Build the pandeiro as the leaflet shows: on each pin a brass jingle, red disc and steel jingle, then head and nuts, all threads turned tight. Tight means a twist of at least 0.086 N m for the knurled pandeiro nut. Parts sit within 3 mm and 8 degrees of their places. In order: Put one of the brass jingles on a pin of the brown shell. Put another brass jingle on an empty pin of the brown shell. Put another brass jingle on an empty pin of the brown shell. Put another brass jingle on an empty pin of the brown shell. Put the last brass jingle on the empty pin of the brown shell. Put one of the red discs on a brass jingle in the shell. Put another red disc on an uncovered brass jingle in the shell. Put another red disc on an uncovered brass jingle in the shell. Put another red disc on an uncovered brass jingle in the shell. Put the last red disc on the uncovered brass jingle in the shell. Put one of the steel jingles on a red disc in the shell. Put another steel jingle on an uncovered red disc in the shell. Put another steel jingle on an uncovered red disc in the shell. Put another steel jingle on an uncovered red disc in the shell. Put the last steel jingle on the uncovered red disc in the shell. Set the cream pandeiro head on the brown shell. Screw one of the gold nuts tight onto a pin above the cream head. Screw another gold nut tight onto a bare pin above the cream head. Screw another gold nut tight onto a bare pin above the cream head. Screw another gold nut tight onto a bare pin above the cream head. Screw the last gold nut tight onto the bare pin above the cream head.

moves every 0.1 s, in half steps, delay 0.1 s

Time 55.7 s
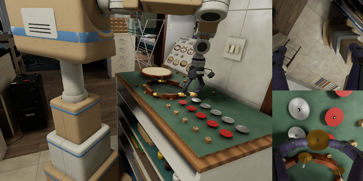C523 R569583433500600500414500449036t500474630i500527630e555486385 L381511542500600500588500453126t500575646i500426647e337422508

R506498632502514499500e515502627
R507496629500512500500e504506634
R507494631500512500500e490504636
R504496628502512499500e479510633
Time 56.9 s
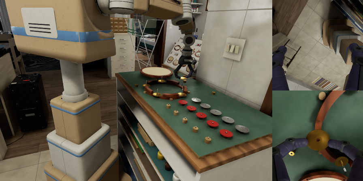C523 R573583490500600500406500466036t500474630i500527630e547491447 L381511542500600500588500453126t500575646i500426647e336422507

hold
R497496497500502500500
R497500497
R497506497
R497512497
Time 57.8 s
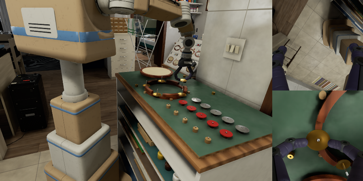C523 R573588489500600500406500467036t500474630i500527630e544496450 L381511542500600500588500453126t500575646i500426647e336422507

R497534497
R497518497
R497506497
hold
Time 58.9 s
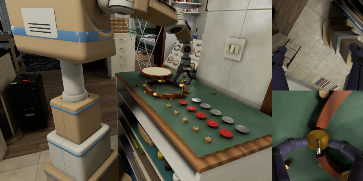C523 R573595489500600500406500467036t500474630i500527630e542500451 L381511542500600500588500453126t500575646i500426647e336422507

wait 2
Rt500502499i500496498
Rt500501500i500498500
Rt500499500i500501500
Rt500497500i500503500
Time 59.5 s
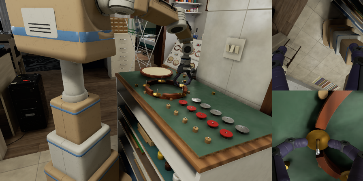C523 R573595489500600500406500467036t500473630i500527630e542500451 L381511542500600500588500453126t500575646i500426647e336422507

Rt500497500i500503500
Rt500497500
hold
hold
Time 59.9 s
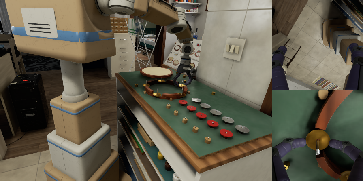C523 R573595489500600500406500467043t500470630i500529630e542500451 L381511542500600500588500453126t500575646i500426647e336422507

hold
R495486497
R494472495
R495450489
R493436477500502500500
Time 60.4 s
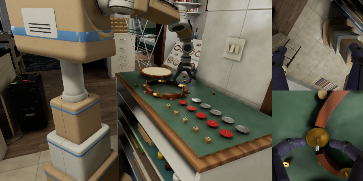C523 R573592489500600500406500467043t500470630i500529630e544498449 L381511542500600500588500453126t500575646i500426647e336422507

R488444451500508500500
R481466422500514500500
R476486397501518502500
R472496383499520502500
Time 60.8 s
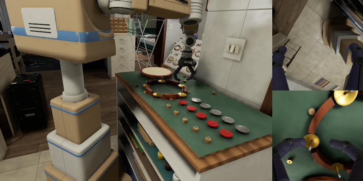C523 R570583475501600501403501475043t500470630i500529630e555490428 L381511542500600500588500453126t500575646i500426647e336422507

R468500372499522502500
R469500374499522502500
R468500372501522502500
R468502376501520502500
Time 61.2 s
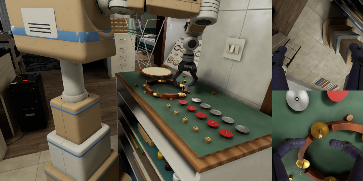C523 R564583450501600501400501491043t500470630i500530630e558489402 L381511541500600500588500453126t500575646i500426647e336422507

R473510393499518502500
R477522415499514502500
R485528448498508501500
R493528475500504500500
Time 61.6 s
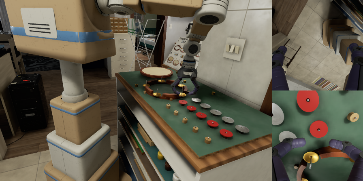C523 R560587432500600500400500500043t500470630i500530630e555488388 L381511541500600500588500453126t500575646i500426647e337422508

R498518492500502500500
R497506497
hold
hold
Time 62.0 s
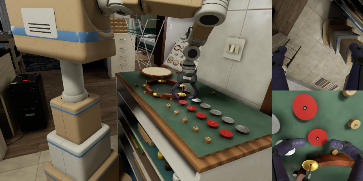C523 R559590431500600500400500502043t500470630i500530630e555489387 L381511542500600500588500453126t500575646i500426647e337422508

hold
hold
R498498501
R499498504
hold
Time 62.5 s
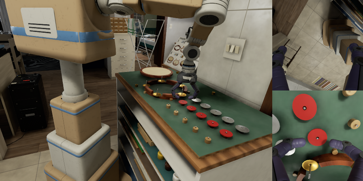C523 R559590431500600500400500502043t500470630i500530630e555489387 L381511542500600500588500453126t500575646i500426647e337422508

hold
hold
R498506499
R496516501
R496520501
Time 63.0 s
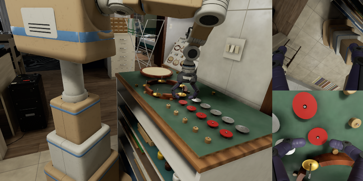C523 R560591431500600500400500502043t500470630i500530630e555489388 L381511542500600500588500453126t500575646i500426647e337422508

R498518501
R499510498
hold
hold
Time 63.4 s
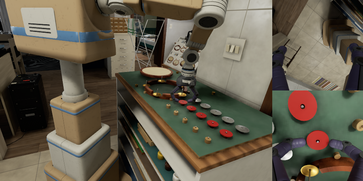C523 R560595432500600500400500502043t500470630i500530630e556491390 L381511542500600500588500453126t500575646i500426647e337422508

hold
Rt500506500i500495500
R496496501
Ri500495500
Rt500503498i500495498
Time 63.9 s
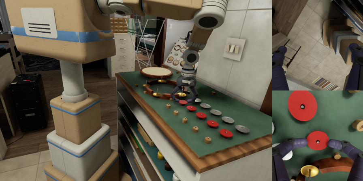C523 R560595432500600500400500502036t500474630i500526630e556491390 L381511542500600500588500453126t500575646i500426647e337422508

hold
R498496499
R498486499t500504499i500495498
R498472499499500498500i500494498
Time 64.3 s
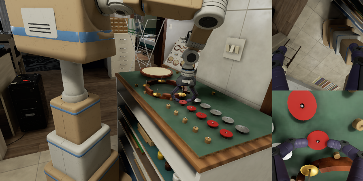C523 R559595432500600500400500502034t500474629i500525630e556491390 L381511542500600500588500453126t500575646i500426647e337422508

R499452504t500505498i500493497
R503438516500504500500t500506498i500491497
R507446544500512500500t500507498e511486530
R510466570500518500500i500490496e515496564
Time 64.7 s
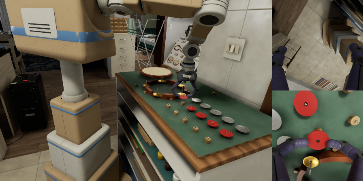C523 R560587433501600500400501503034t500475630i500525630e555488388 L381511541500600500588500453126t500575646i500426647e337422508

R518484589500522500500t500508497i500488495
R516496589499522502500i500487495
R511500566500516500500t500509496i500486494
R506498542500510500500
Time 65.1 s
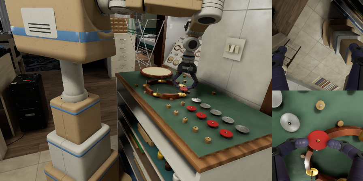C523 R563583449500600500401500517034t500475630i500526630e558489402 L381511542500600500588500453126t500575646i500426647e337422508

R501496516502506499500t500508496i500487495
Ri500488495
Rt500507497
Ri500489496
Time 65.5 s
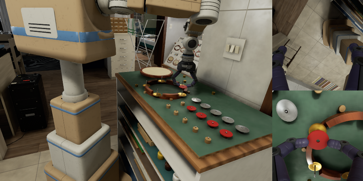C523 R564583455500600501402499522034t500475630i500526630e558489407 L381511541500600500588500453126t500575646i500426647e336422507

R498498501
R499504502
R499512502
R498514501
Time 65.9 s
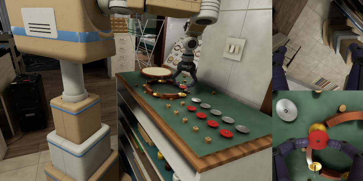C523 R564584455500600501402499522034t500475630i500526631e558490408 L381511542500600500588500453126t500575646i500426647e337422507

R498516499
R498528499
R498538499
R498538499
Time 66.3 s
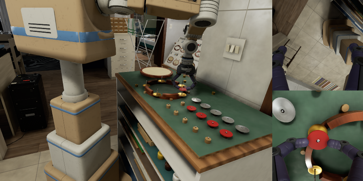C523 R564588456500600501402499522034t500475630i500526631e558492409 L381511542500600500588500453126t500575646i500426647e337422507

R498526499
R498512499
hold
hold
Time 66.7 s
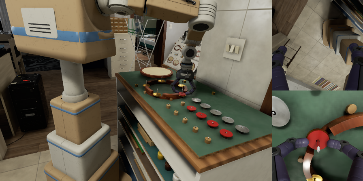C523 R564595456500600500402499522034t500475630i500526631e557495411 L381511542500600500588500453126t500575646i500426647e337422507

Rt500505498i500493497
Rt500502499i500497499
Rt500499500i500501500
Rt500496500i500503500
Ri500504500
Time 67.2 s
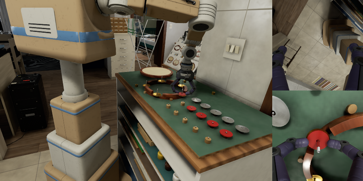C523 R564595455500600501402499522036t500474630i500526631e557495411 L381511542500600500588500453126t500575646i500426647e337422507

Rt500497500i500503500
Ri500501500
Rt500499500
R498494499
R498482499
R499466496
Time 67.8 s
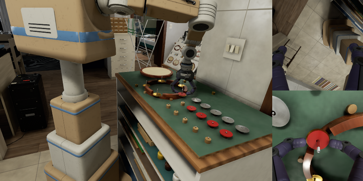C523 R564594455500600501402499522042t500471630i500529631e557494411 L381511542500600500588500453126t500575646i500426647e337422507

R498448486500498500500
R499438467500494500500
R500456431500490500500
R501478398498486501500
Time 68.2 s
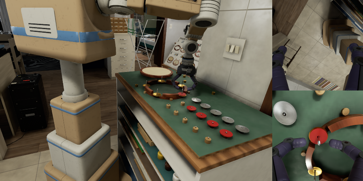C523 R565586453500600501402500520042t500471630i500529631e558490405 L381511542500600500588500453126t500575646i500426647e337422507

R502496374498482501500
R504502372500482500500
R502512387500484500500
R501520406500486500500
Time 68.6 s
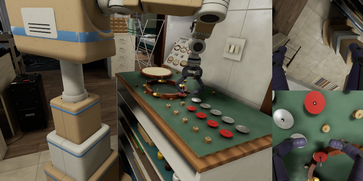C523 R565584430500600500400500509042t500471630i500529631e554487385 L381511541500600500588500453126t500575646i500426647e336422507

R500528444500490500500
R498530473
R498520492
hold
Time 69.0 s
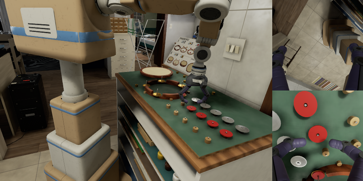C523 R566589416500600500400500501042t500471630i500529631e551485377 L381511541500600500588500453126t500575646i500426647e337422508

hold
hold
R495504497
R495514497499500498500
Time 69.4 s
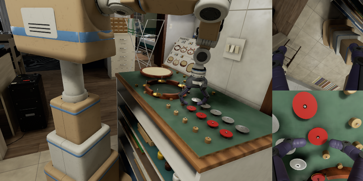C523 R566590416500600500400500502042t500471630i500529631e551486377 L381511541500600500588500453126t500575646i500426647e337422508

R496520499
R498518501
R498510499
R498502499500500500500
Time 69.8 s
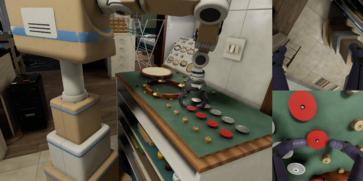C523 R566595416500600500400500502042t500471630i500529631e552487379 L381511542500600500588500453126t500575646i500426647e337422508

hold
hold
R498496501t500505500i500495500
Rt500506498i500493497
Rt500504500i500496500
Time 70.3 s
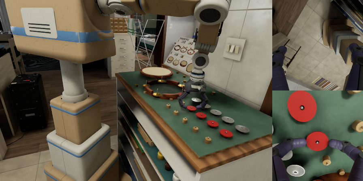C523 R566595416500600500400500502040t500472630i500528631e552487379 L381511541500600500588500453126t500575646i500426647e337422508

R498496501t500502499i500496499
Rt500503499i500495499
R498496501t500504498i500493498
R498484499t500505498i500492497
R496470499i500491497
